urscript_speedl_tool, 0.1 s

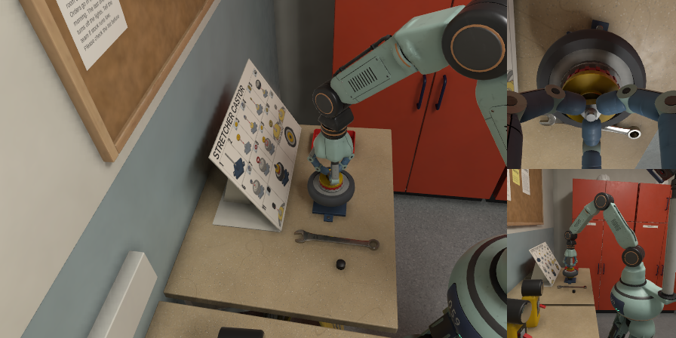R 120 775 715, 0 100 1, 86 1 -51, 13, tips 0 -14 132, 12 6 132, -12 7 132. Base. Camera 886, -8 71 70, 99 11 0

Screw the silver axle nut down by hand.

speedl(in_tool([0.000, 0.000, 0.000, 0.00, 0.00, 0.18]), a=5)
rq_move(225)
set_thumb([0.000, -0.022, 0.001])
set_index([0.021, 0.020, 0.002])
set_middle([-0.021, 0.013, 0.002])
set_base([0.000, 0.000, 0.00])
